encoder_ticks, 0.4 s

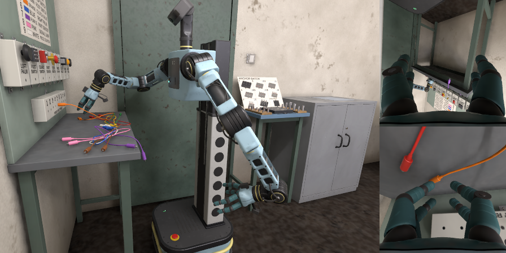R joints 44 56 -45 108 44 -80 -40, 568 -302 887, 53 -9 -85, 18 98 1, 26, tips 19 -21 132, 19 21 131, -19 21 131, -19 -21 131. L joints -14 49 -118 42 67 98 -97, 3 365 605, 64 -67 -39, 68 72 -12, 112, tips 19 66 131, 19 -66 131, -19 -66 131, -19 66 131. Torso joints 643. Base. Camera 420 1070 1101, -34 -91 -24, -94 34 2
2554,2687,1537,3271,2553,1140,1593,26,19,-21,132,19,21,131,-19,21,131,-19,-21,131,1892,2611,704,2520,2811,3161,947,112,19,66,131,19,-66,131,-19,-66,131,-19,66,131,643,0,0,2048

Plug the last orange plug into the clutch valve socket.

2564,2661,1531,3260,2516,1100,1661,26,19,-21,132,19,21,131,-19,21,131,-19,-21,131,1892,2611,704,2520,2811,3161,947,112,19,66,131,19,-66,131,-19,-66,131,-19,66,131,643,0,0,2048
